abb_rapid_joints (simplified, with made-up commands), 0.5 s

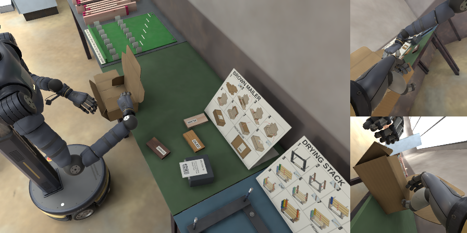R joints 13 28 -10 96 100 -68 -103, 512 -126 889, 49 56 -67, -24 83 51, 37, tips 15 21 125, 21 72 126, 4 73 126, -12 73 121, -28 75 110. L joints -7 25 -52 134 -1 -43 10, 309 -59 859, 33 -37 -87, -53 69 -50, 37, tips 15 -21 124, 21 -73 125, 4 -73 125, -12 -73 122, -28 -75 109. Torso joints 698. Base. Camera 301 -1047 1933, 29 54 -79, 88 -48 0
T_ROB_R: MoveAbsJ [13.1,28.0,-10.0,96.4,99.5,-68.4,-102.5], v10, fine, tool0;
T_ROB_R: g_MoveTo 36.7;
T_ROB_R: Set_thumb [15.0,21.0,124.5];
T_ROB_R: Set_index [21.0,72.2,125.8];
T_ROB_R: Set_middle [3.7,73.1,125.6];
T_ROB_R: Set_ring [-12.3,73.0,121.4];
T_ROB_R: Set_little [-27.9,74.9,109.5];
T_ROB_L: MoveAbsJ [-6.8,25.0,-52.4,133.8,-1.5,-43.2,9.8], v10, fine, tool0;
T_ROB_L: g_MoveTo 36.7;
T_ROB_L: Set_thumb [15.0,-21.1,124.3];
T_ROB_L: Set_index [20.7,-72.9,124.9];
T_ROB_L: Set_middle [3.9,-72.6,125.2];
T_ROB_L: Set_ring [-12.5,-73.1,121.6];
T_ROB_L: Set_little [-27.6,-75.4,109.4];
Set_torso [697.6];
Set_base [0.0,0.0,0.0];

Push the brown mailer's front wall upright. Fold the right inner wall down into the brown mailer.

T_ROB_R: MoveAbsJ [13.1,28.0,-10.2,95.8,99.1,-68.5,-102.8], v10, fine, tool0;
T_ROB_R: g_MoveTo 22.0;
T_ROB_R: Set_thumb [15.2,21.2,124.5];
T_ROB_R: Set_index [21.6,62.7,124.2];
T_ROB_R: Set_middle [3.6,73.6,125.5];
T_ROB_R: Set_ring [-12.2,73.1,121.3];
T_ROB_R: Set_little [-27.9,75.0,109.5];
T_ROB_L: MoveAbsJ [-11.7,22.6,-53.4,127.6,-6.3,-36.1,10.4], v100, fine, tool0;
T_ROB_L: g_MoveTo 36.9;
T_ROB_L: Set_ring [-12.5,-73.3,121.6];
T_ROB_L: Set_little [-27.3,-75.9,109.4];
Set_base [-0.1,0.0,0.0];
